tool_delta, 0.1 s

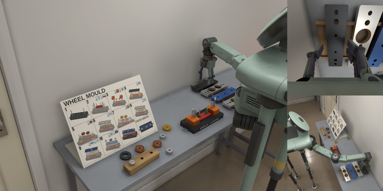R 402 809 1591, 0 100 0, 64 0 -77, 69. Base. Camera 865, 0 50 86, 100 0 0

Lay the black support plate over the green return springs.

R500500500500501500500 B500500500
